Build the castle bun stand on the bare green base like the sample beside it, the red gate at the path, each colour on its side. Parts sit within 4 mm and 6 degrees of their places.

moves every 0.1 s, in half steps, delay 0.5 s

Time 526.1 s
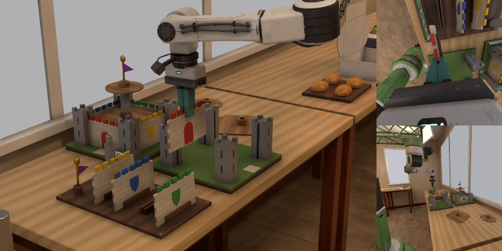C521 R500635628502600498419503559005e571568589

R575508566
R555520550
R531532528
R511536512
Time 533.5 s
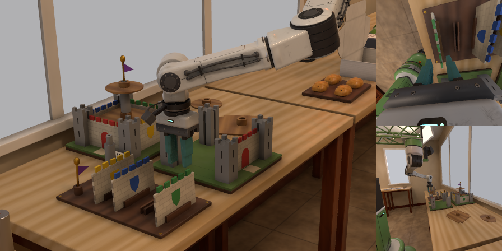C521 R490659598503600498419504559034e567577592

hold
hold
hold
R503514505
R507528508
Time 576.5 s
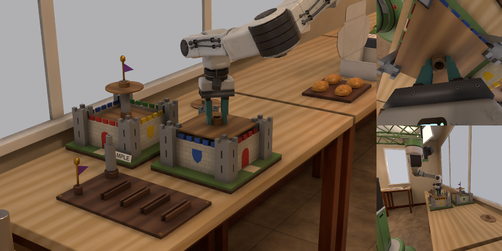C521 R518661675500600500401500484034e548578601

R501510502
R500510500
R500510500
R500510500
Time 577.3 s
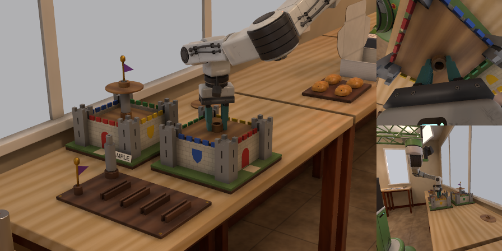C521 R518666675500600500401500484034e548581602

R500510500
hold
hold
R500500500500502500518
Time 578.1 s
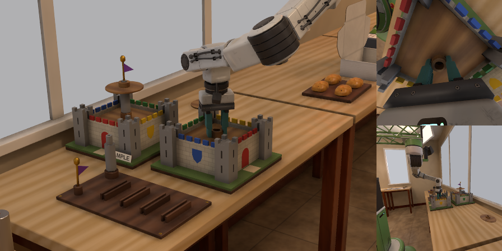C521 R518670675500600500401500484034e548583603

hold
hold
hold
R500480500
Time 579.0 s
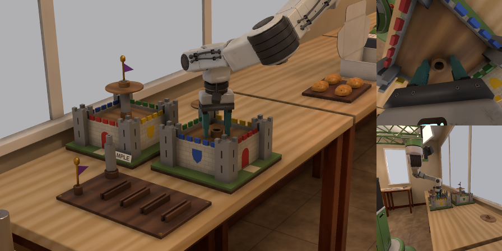C521 R518668675500600501401500485052e548582602

R391478518
R381494512
R377500501e448498547
R377502487e455496543
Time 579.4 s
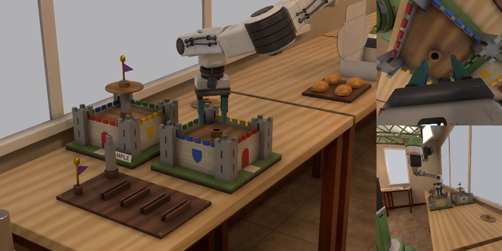C521 R513657676500600500401500485056e546577602

R379502470
R383502452
R392502436
R400502425e477502529
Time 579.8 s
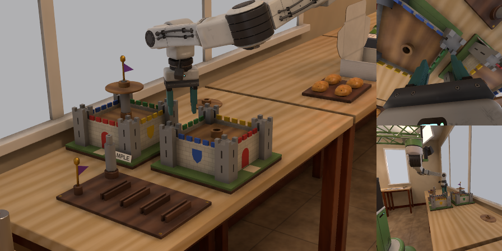C521 R490653679501600500401501485056e535575610

R410502419e477500529
R422502420e479500528
R444502435
R462500455
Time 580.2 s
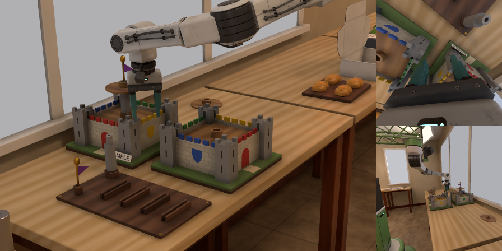C521 R462654669501600501401501485056e525576620

R482500476
R494502489498500501500
hold
hold
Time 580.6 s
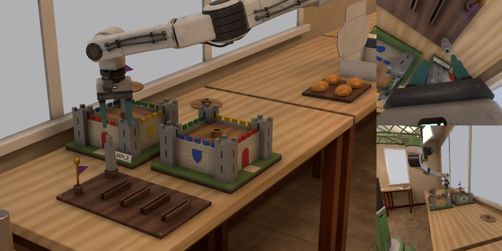C521 R447654655501600501401501485056e522576625

hold
R500498500
hold
hold
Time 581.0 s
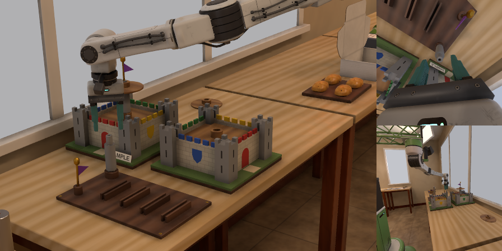C521 R443654651500600500401500485056e520576628

hold
R498514505
R499530510
R500544509
R500548504
R500550500
R500550500
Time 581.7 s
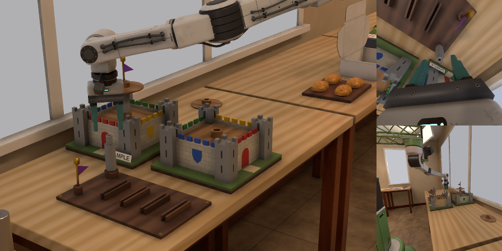C521 R443655651500600500401500485056e520577629

R500546500
R500538500
R502522499
R500506500
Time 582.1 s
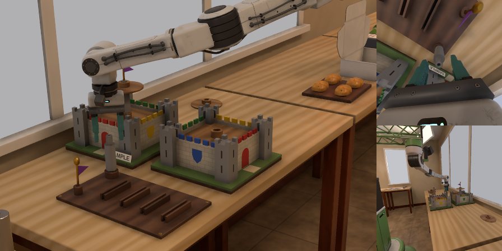C521 R443665652500600500401500485056e519583632

hold
R500500500500500500465
hold
hold
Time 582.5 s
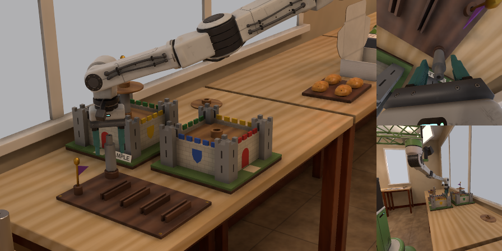C521 R443673652500600500401501485056e519587635

hold
hold
hold
hold
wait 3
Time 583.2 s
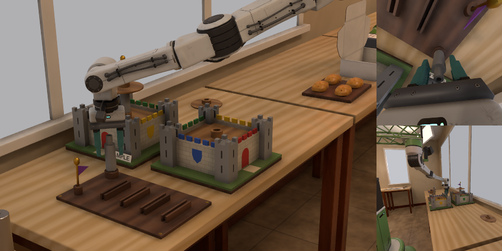C521 R443673652500600500401500485041e519588636

R500480500500500500490
R500462500
R500458500e500472484
R503462501e500472484
R514454504
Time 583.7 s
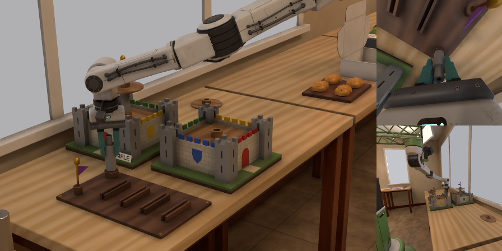C521 R443673652500600500401500485029e519588636

R529442507
R548428513
R568418520
R581414524
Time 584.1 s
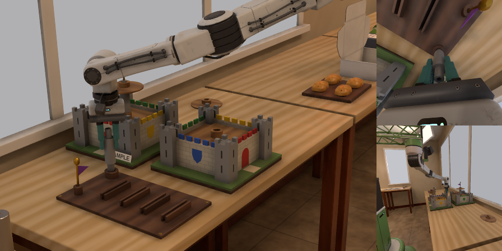C521 R443667652500600500401500485029e519583632

R587416525e549468439
R595428528
R603442530
R609458532
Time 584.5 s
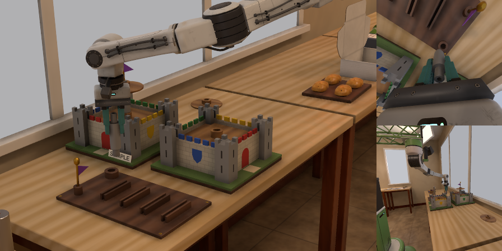C521 R450653655500600500401500485029e525575620

R614474533e545484462
R618488536
R619498535
R618504536
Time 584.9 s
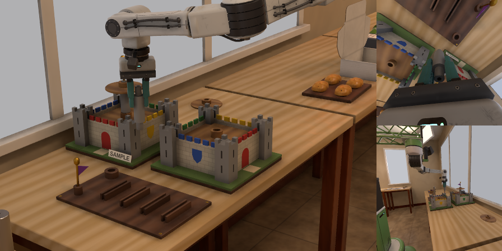C521 R469637660499600500401499485029e536568608

R610506534
R591516528e518510490
R566526521
R536534512
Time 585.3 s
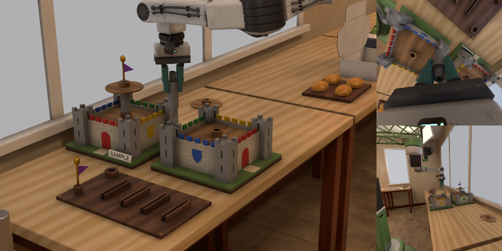C521 R491632666499600500401499485029e543566603

R514536504
R503524501
hold
hold
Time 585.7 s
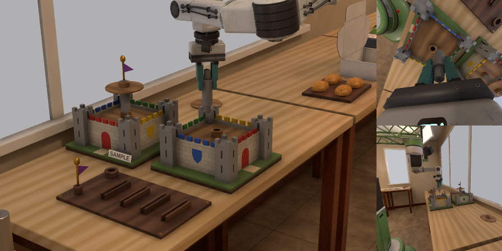C521 R513634673500600500401500485029e549568599

hold
hold
hold
hold
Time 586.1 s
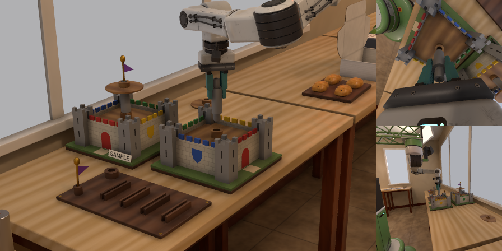C521 R518641674500600500401500485029e550573599

R498500501
R498504501
R499508503
R501510502
R500510500
R499510498
R500510500
R502512499
